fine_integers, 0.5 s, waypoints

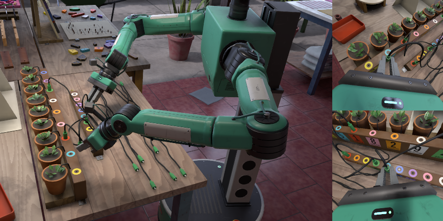R 627 112 85, 50 50 -71, 71 -70 0, 13. L 609 445 133, 66 -29 -70, -41 -91 0, 12. Camera 465 1272 803, -11 -84 -54, -99 8 8
62718,11180,8459,-24552,-10309,-10126,1261,60872,44451,13254,26917,-5834,11413,1233

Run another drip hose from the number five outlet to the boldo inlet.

63918,12697,6788,-24601,-10429,-10121,0,64250,42628,10885,26975,-5899,11370,14
